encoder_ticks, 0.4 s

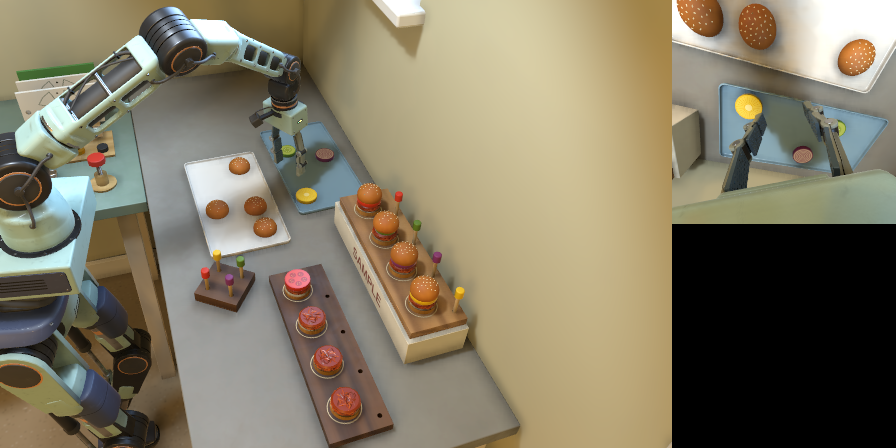R joints -16 54 28 78 -29 51 10, 548 332 79, 6 4 -100, -65 76 0, 66. Torso joints 426. Base. Camera 426 -918 1044, 15 71 -69, 99 -16 4
1868,2667,2362,2932,1723,2623,2158,66,426,0,0,2048

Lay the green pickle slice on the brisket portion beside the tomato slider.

1733,2785,2350,2688,1732,2730,2197,66,426,0,0,2048
